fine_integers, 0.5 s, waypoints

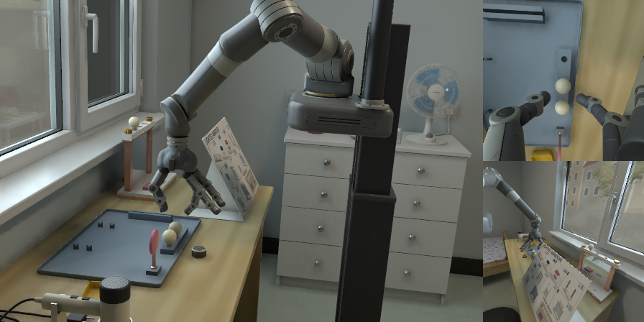R 458 208 116, 0 0 -100, -100 1 0, 47, tips 0 -36 176, 30 124 157, 0 34 178, -30 122 159. Base. Camera 86 1724 653, 12 -96 -25, -99 -14 5
45773,20841,11570,-22106,22319,13,4746,0,-3646,17558,3034,12407,15718,0,3430,17840,-3034,12209,15937,0,0,0

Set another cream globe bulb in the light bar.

45846,20802,6196,-22196,22224,18,4762,0,-3688,17553,3034,12368,15741,0,3464,17832,-3034,12537,15616,-6,1,1
